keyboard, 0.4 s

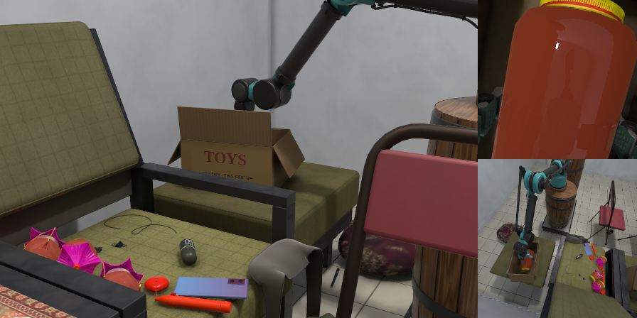R -10 522 1653, -13 99 5, 33 0 94, 102. Camera 580, 0 29 96, 100 1 0

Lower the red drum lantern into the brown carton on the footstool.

> f10 s1 x9
